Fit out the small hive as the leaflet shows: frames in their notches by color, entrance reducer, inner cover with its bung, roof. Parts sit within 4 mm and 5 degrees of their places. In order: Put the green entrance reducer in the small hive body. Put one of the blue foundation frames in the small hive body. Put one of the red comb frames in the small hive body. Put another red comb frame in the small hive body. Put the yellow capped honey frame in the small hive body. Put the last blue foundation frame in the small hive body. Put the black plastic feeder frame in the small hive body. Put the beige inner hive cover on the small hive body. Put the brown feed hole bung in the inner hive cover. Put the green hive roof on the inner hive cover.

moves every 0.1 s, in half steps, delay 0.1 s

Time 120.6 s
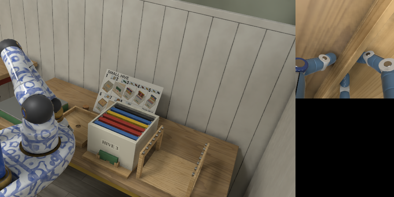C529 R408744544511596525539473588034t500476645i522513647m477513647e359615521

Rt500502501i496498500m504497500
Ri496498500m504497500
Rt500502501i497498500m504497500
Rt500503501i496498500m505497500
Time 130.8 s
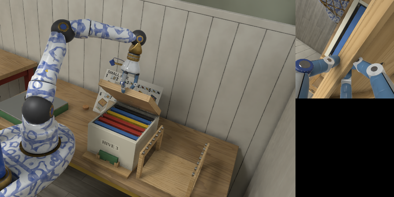C529 R487650525490597480540523589007t500482645i505506647m495506646e415584518

R482548460527500487500t500517492e455460458
R483556457531500486500e461458447
R482558460530500484500e471460443
R484560465530500484500e483462440
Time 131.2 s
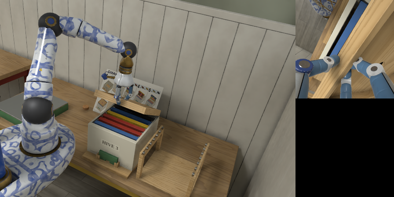C529 R483663516499600500541500591007t500482645i505506647m495506646e407576508

R485564469531500485500e498462436
R489566472529500486500e515466436
R491564478527500487500m520486484e528470435
R491558484520500490500e537478448
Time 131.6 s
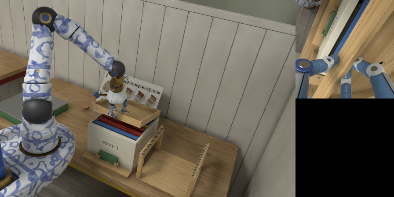C529 R480678510508597521540477589007t500482645i505506646m495506646e410569495

R495554487514500492500i480486484e541488468
R497550493510500494500e542496486
R498544494507500495500e540502493
R499532496506500498500e532504498
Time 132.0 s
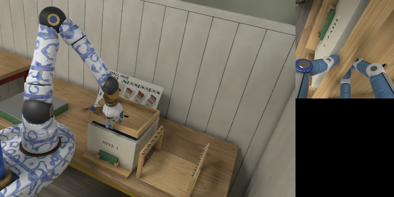C529 R479689508512595528539470587006t500482645i505505646m495506646e419568491

R499524496i479485483m521486483e524506506
R499518496504500499500t500518491i478485482m522485482e518506508
R499514498t500519491i477484481m522485481e513504506
R499508498t500520490i476484480m523484480e507502501
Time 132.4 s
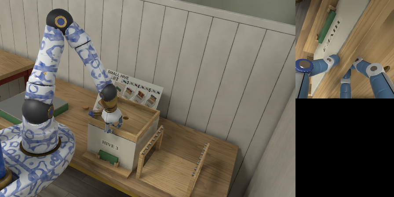C529 R479694507513595530539468586006t500482646i505505646m495505646e423569493

Rt500521489i475484478m524484479e502500499
Ri475483478
Rt500522488i474483477m525483477
R500500500498500501500
Rt500514493i484488486m516489486
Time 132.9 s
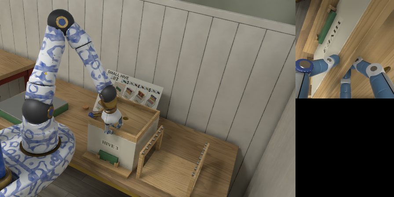C529 R479694507513595530539468586005t500482645i505505646m495505646e423569494

Rt500500499i504500497m496500497
Rt500490501i518508500m482508500
Rt500488501i520509501m480509501
Rt500488501i520509502m480509502
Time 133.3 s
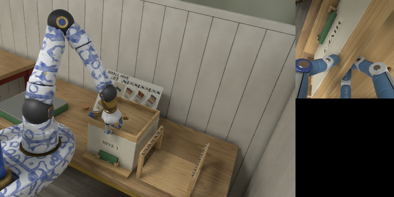C529 R479694507512595529539469586020t500477646i513509645m487509645e423569494

Rt500496501i509504501m491504501
Ri502501500m497501500
Rm501499500
Rt500501500
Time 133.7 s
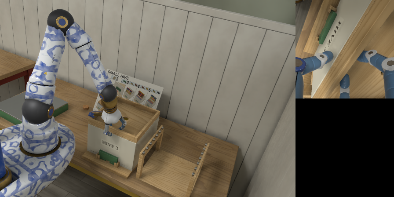C529 R479694507513595529539468586043t500471647i526515646m474515646e423569494

hold
hold
R500482500
R500468500e480482461
R499478498e494482453
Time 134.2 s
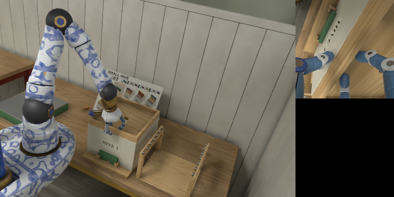C529 R479691507513595529539468586042t500471647i525515646m475514646e421567490

Re509486458
Re516490464
Re513492467
Re512494470
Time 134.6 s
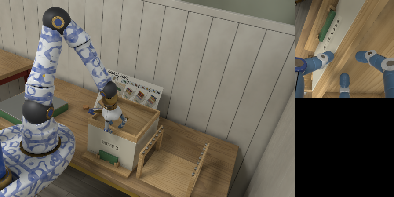C529 R479690507513595529539468586042t500471647i525515646m475514646e424565481

Re511496474
R500482500500502500500t500494500i505503501m495503501
R498452501501504502500t500490500i508505501m491505501
R496430506501508504500i508505500m492505500
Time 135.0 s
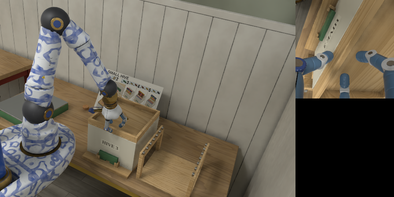C529 R479685507513595529540468586051t500466647i529517647m471516647e422563473

R493422514501512504500
R485436532506514504500
R474462558512516504500i501500500
R462488582517516504500
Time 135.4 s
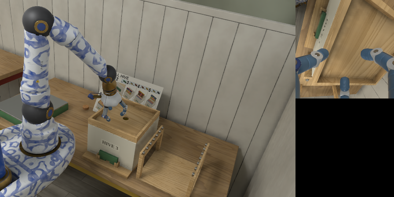C529 R476672515514593533550465579062t500461647i534520647m466519646e416562459

R455504591521514504500
R453508592525512503500
R452508595525512503500
R455508591523512504500
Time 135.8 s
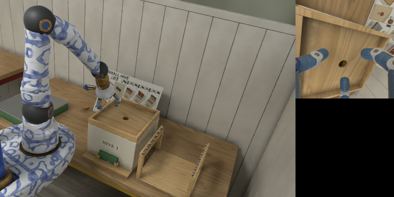C529 R466673536515588546558455567062t500461647i534519647m466520646e416562465

R461506580522512502500
R463504573520510501500
R465504570520510501500
R467506569518510501500
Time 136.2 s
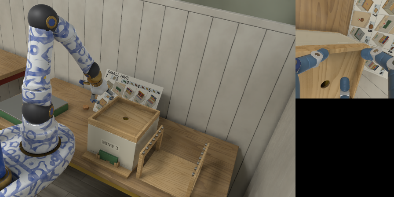C529 R457675553519581556564447555062t500461647i534519647m466520646e415563475

R469506568518510501500
R465506579516512502500
R458510590512514504500
R454516596505514507500
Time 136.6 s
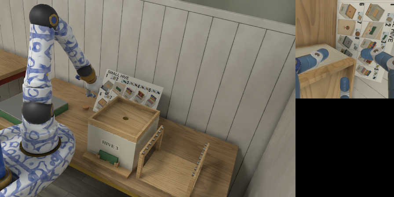C529 R450676567522576562570444545062t500461647i534519647m466520646e412565484

R456518595497514508500
R458520594487516512500
R457522597482516514500
R457524597476516516500
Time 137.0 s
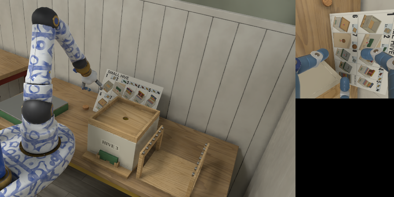C529 R440681591523582553579453539062t500461647i534519647m466520646e409573503

R457524597475516519500
R456524595475516519500
R457528592475516519500
R460540589477516518500
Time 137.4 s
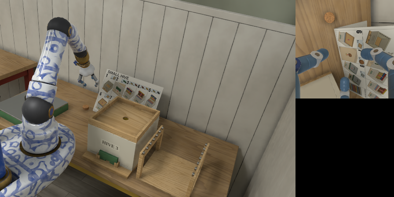C529 R430687611517593532589472536062t500461647i534519647m466520646e416587521

R465554581480518519500
R473572562484520515500
R480586547490520513500
R487596533493518509500
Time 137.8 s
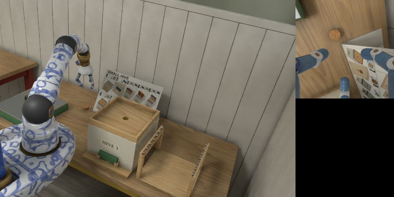C529 R423702625509598516596487525062t500461647i534519647m466520646e416613538

R494602522497518508500
R498602512500518506500
R500596504501516504500
R501574502503510501500
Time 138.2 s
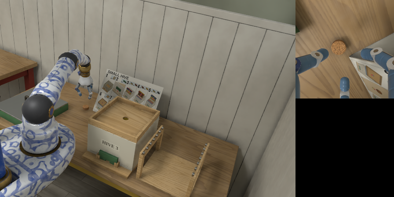C529 R422724628506599512599493512062t500461647i534519647m466520646e416634544

R502544499503506501500
R502520499
hold
hold
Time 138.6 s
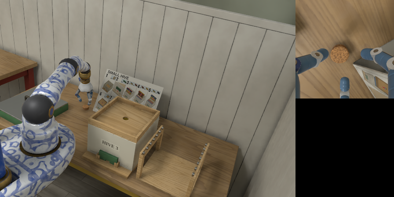C529 R422731628506599512599493509062t500461647i534519647m466520646e416638545

R500502500t500501500i499500500
R499514498t500502500i497499500m502499500
R498528494t500506498i492496498m507496498
R499536492t500502500i498499500m501499500
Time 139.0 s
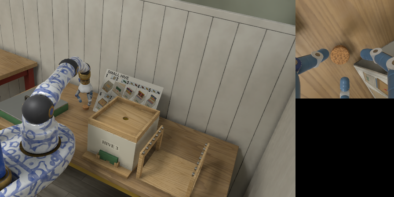C529 R421734627506599513599493509057t500463646i531518646m468519646e416639545

R500534494i501500500
R499530496t500498501m498501501
R499524498
R500518500
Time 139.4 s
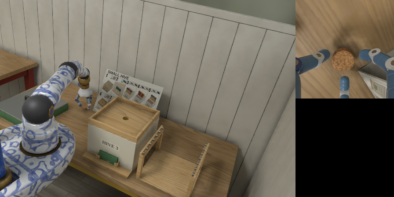C529 R421740626506599513599493509057t500463647i532518646m468518646e415643545

R500516500
R500510500
hold
hold
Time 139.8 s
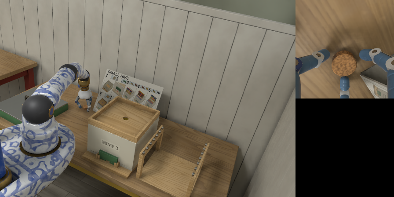C529 R421743626506599513599493509057t500463647i532518646m468518646e415646545

Rt500506500i496498500m505498500
Rt500512500i491495500m509495500
Rt500512500i490494500m510494500
Rt500506500i491495500m508495500
Rt500504500i496498500m504497500
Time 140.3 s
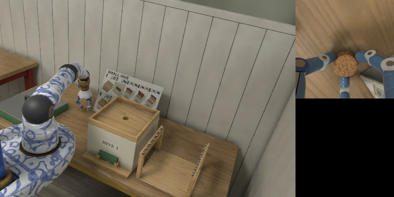C529 R421743626506599513599493509038t500474647i524514647m476514647e415646545

Rt500505498i496498498m504498498
Rt500511495i488493494m512493494
Rt500516493i481489490m519489490
Rm519489490
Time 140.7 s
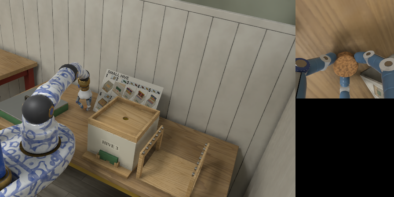C529 R421743626506599513599493509035t500476646i523513646m477513646e415646545

Rt500515493m520489490
Ri481489491
hold
hold
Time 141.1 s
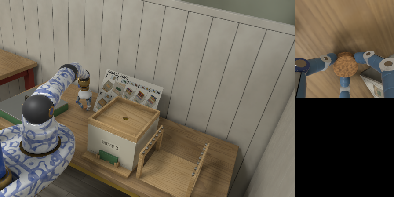C529 R421743626506599513599493509034t500477646i523513646m477513646e415646545

R500490500
R500478500
R500458500
R499442498
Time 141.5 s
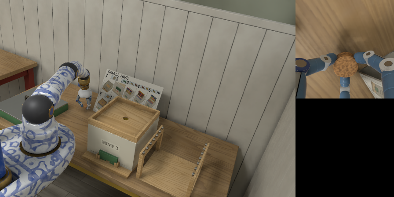C529 R421738626506599513599493509034t500477646i523513646m477513646e415641545

R500444500e509456494
R500460500
R502480499
hold
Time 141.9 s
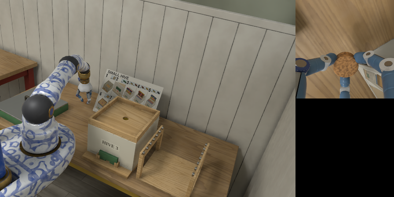C529 R421729626506599513599493509034t500477646i523513646m477513646e417634544

R500498500
hold
R500496500
R500482500
R500462500
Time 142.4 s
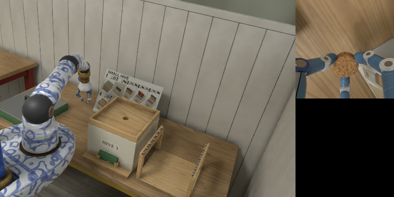C529 R421728626506599513599493509034t500477646i523513646m477513646e416633544

R499432498
R501408497
R508398493
R513398484500500500500
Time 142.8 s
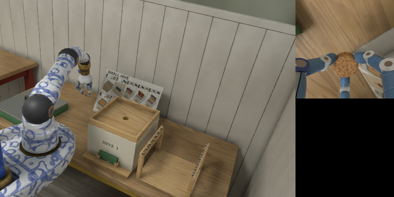C529 R422710625506599513599493509034t500477646i522513646m477514646e417620541

R521402472504500500500
R533406459506500500500
R543422446510498498500
R552438436512500497500
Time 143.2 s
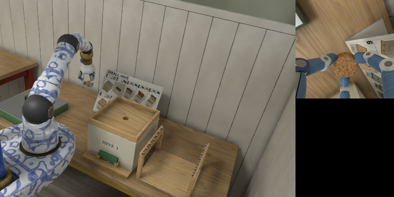C529 R429690617506598519599492509034t500477646i523513646m477514646e420599530

R559452427514500497500
R563466421514500497500
R566476418509500496500
R566478418507500495500t500515494i480490491m519488490
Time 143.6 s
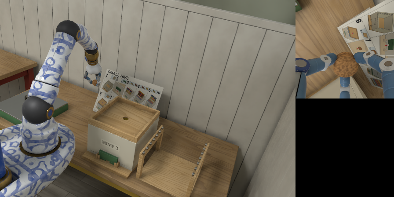C529 R442682600509595530599488508034t500477646i523513646m477514646e425581513

R565480420503500497500
R567480419500500496500
R567482419496500495500
R567482419494502496500
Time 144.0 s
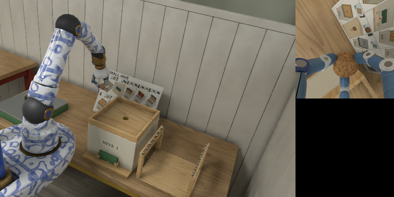C529 R455678585511594532599485508034t500476646i522513646m477513646e428575503

R568484421492502497500
R568484421491502499500
R568484421487500501500
R569486419484500504500
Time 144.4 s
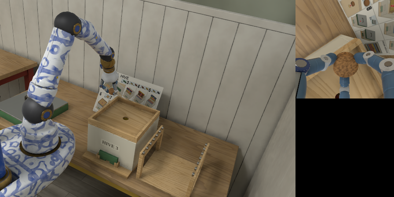C529 R470675567513595527598484508034t500476646i522513646m477513646e430570492

R568488421483500507500
R568490421482500509500
R566496424482500509500
R559508433484500509500e536510492
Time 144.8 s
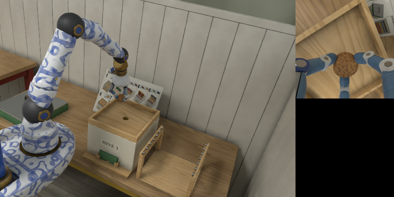C529 R486672547507599514599492510034t500476646i522513646m477513646e436570486

R542536453487500505500
R527560470491500504500
R512558487
R502544495
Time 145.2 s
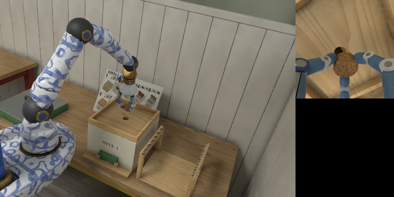C529 R492682540503600507599496511034t500476646i522513646m477513646e444574488

R499524498i482489491m521489490
hold
hold
hold
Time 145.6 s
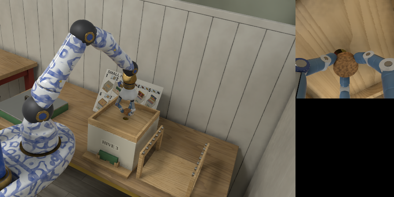C529 R492686540503600507599496510034t500476646i522513646m477513646e445575489

R497506497
R493514494
R493516494
R495514493
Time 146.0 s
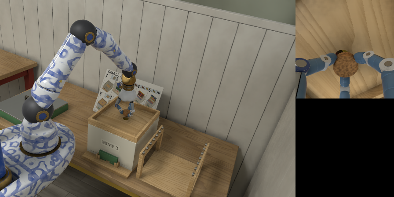C529 R491688539503600507599496510034t500476646i522513646m477513646e445575489

R498514494
R499516498
R500514500
R500514500
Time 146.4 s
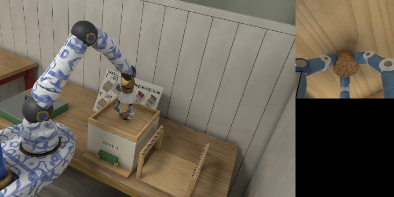C529 R491691538503600507599496510034t500476646i522513646m477513646e446576490

R499512498
R498510501
R500506500
R500502500
